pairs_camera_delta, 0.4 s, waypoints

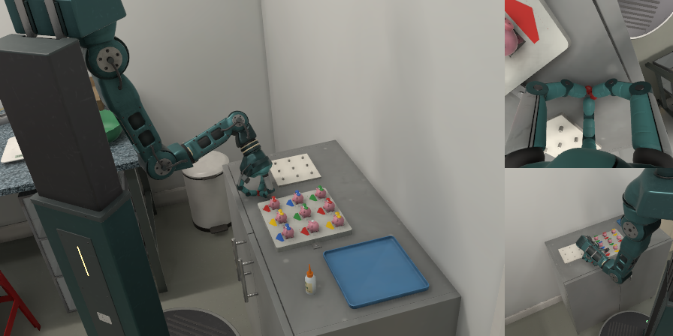R 23 84 1638, 11 84 53, -65 -35 68, 12, tips 0 -14 136, 13 7 136, -12 7 136. Base. Camera 943, -11 -84 -53

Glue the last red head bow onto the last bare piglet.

position x=+2 y=-35 z=-33 rotation rx=+0.1 ry=+0.5 rz=+0.3 grip=-3 thumb thumb_x=+0 thumb_y=+0 thumb_z=+0 index index_x=-3 index_y=-1 index_z=-1 middle middle_x=+2 middle_y=-1 middle_z=-1 | base forward=+0 left=+0 turn_left=+0.0
